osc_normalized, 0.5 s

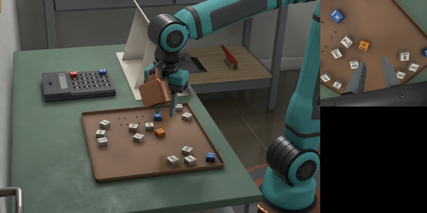R 526 104 103, 0 -1 -100, -82 57 -1, 31. Base. Camera 821 1364 791, -19 -86 -46, -98 21 2

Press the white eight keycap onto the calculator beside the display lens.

[-0.213, 0.362, -0.266, -0.005, 0.008, -0.140, 0.44, 0.000, 0.000, 0.000]
